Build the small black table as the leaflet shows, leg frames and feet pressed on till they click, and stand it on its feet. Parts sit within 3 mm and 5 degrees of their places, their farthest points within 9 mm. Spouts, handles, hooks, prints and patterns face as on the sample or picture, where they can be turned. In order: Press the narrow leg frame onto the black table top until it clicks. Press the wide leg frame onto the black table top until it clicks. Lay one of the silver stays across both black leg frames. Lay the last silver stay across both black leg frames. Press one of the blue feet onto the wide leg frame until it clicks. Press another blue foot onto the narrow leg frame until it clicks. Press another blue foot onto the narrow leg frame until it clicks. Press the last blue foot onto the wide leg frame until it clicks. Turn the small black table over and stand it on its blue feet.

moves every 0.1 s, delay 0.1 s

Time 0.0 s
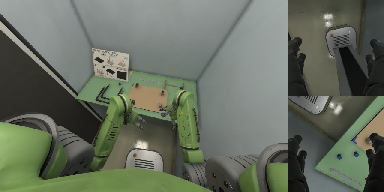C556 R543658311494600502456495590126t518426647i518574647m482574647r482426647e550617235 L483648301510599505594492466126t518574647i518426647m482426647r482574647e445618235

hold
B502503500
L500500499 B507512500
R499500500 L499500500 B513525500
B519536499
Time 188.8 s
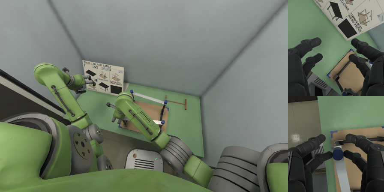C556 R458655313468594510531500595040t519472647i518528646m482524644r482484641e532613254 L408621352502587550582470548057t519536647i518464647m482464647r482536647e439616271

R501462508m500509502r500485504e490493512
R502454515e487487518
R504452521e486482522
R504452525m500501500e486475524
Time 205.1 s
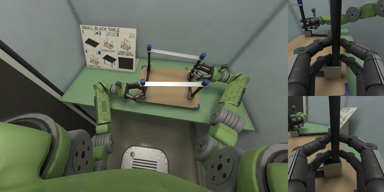C556 R578600366406496533533475591010t519486645i518512646m482511646r482485646e589602285 L499612332599499486487525404010t519513646i518486646m482487646r482514646e449631266

R487464499521498497500 L489495509521501498500
R485466498521497497500 L488497509520501498500
R485469497520497497500 L488499510520501498500
R485472496520497497500 L488500512520500499500
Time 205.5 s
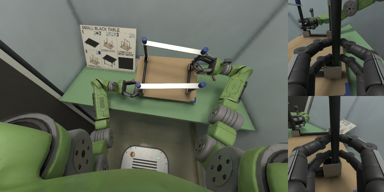C556 R573586366405492529529449581010t519486645i518512645m482511645r482485646e587601286 L494611336599500485487551415010t519513646i518486646m482488646r482514646e447631271

R484474495520497497500m500466479 L487501513520500499500
R483478494520498497500 L486502514520500499500m500535479r500462477
R483481493520498496500 L486504515520500499500
R483484493520497496500 L486505515520500499500
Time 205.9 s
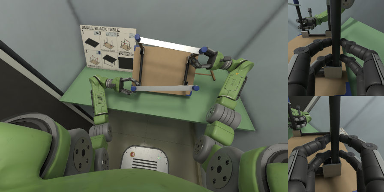C556 R566577365403489523524427564010t519486645i518512645m482511645r482485646e585600287 L489612342599502485489574434010t519513646i518487646m482488646r482514647e445630278

R483486492520497496500 L486506515520500500500
R483489491520498497500 L486506516520499500500
R482490490520498497500i500468481m500467481 L485504517521499500500r500462475
R482491490520497496500 L485503517521499500500
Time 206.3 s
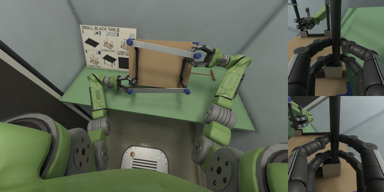C556 R559572362402489518518411541010t519485646i518511645m482510645r482484646e582601287 L484616350599504486490590458010t519513646i518487646m482488646r482515647e442628284

R482491490520497496500 L485501518520499500500
R483492489520498497500 L485500518520499500500
R483493488520498497500 L485499518520499500500
R483494488520498496500 L485497517520498500500
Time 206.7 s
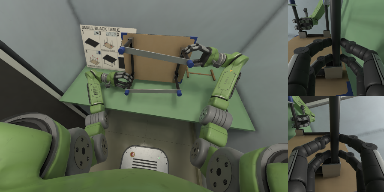C556 R551569358401490512512402514010t519485646i518511645m482510645r482484646e579603287 L478617358599507488491599486010t519513646i518487646m482488646r482515647e439625292

R483496488520498496500t500526486m500468481 L484496517520498500500
R484497487520499496500 L485494517521498500500
R484497487520499497500e491501496 L485493517521498501500
R485498487520499497500e492502496 L485491516520498501500e494491508
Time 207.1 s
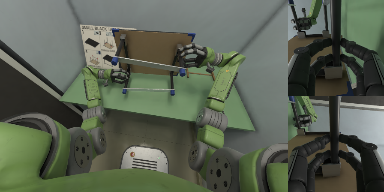C556 R544568353401492508507401486010t519485646i518511645m482510645r482484646e576606286 L472616366599509492492599515010t519513646i518487646m482488646r482515647e435621298

R485500486520499496500e496500499 L485490516520498500500i500534480m500534480r500461474e491489513
R486501486520499496500i500469483r500537478 L486490515520498500500
R486501487520499497500 L487487515520498501500
R487503487520500497500 L487487513520498501500
